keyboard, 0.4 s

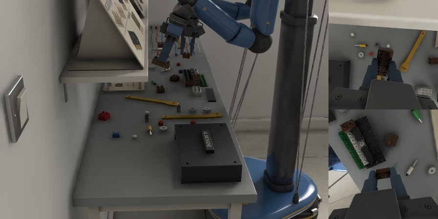R 96 613 1914, -10 99 -9, -98 -8 17, 30. L -5 499 1505, -38 92 -9, 5 12 99, 24. Base. Camera 1505, 0 42 91, 100 1 0

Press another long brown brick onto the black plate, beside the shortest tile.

R> d23 f32 s12 i1 q12 l4 x10 L> x10
